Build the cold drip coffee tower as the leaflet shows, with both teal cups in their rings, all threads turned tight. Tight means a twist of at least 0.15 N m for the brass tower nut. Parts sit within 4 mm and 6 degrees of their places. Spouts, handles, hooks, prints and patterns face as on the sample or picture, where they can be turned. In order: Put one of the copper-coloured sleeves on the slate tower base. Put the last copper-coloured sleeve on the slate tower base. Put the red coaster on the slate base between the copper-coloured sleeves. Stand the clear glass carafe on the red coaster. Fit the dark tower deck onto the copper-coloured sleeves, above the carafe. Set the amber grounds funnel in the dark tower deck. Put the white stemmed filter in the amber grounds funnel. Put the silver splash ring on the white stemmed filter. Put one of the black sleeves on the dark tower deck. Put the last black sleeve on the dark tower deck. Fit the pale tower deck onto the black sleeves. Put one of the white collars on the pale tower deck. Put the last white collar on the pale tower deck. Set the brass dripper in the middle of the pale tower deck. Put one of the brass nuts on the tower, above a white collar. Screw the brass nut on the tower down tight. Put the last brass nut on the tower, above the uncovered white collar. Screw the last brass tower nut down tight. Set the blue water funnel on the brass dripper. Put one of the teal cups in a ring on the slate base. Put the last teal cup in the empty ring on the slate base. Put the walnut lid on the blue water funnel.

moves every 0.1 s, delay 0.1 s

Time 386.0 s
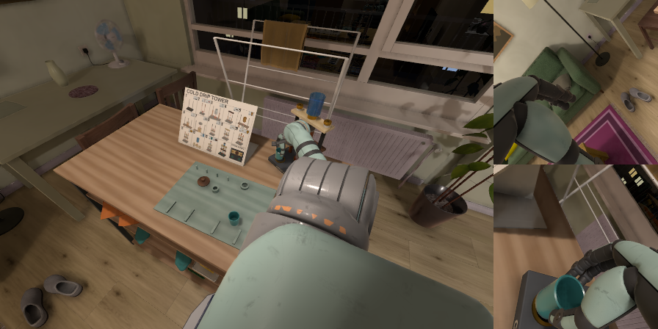C546 R540655423497600500494500600034t513515604i520561605m505562605e557610328 L359545217500600500589500454080t513510603i518411604m503410605e405531142 E437546

R501503500
hold
hold
R500498499
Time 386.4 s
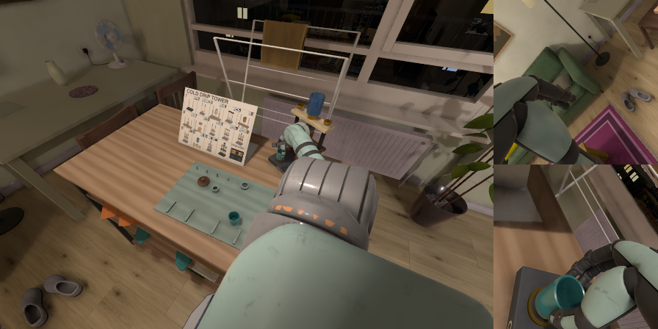C546 R541658424498600501496499600034t513515604i520561605m505562605e556610329 L359545217500600500589500454080t513510603i518411604m503410605e405531142 E437546

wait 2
R501499499
R501501499
R501502500
R501503500
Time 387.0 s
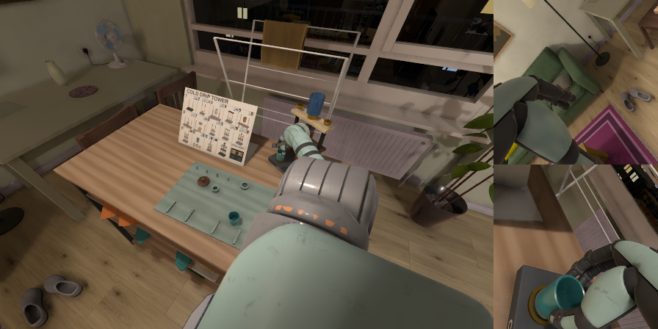C546 R542659424498600501496499600034t513515604i520561605m505562605e556610328 L359545217500600500589500454080t513510603i518411604m503410605e405531142 E437546

R501503499
R500503499
hold
R500499499
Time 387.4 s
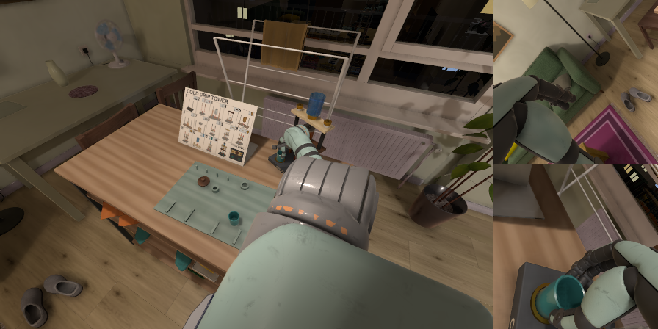C546 R542661424498600501496499600034t513515604i520561605m505562605e556610329 L359545217500600500589500454080t513510603i518411604m503410605e405531142 E437546

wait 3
Rt501507499i499497499m500497499
R501497500t500502500i500499500m500499500
Rt500499500i500501500m500501500
R500497499t500499500i500501500m500501500
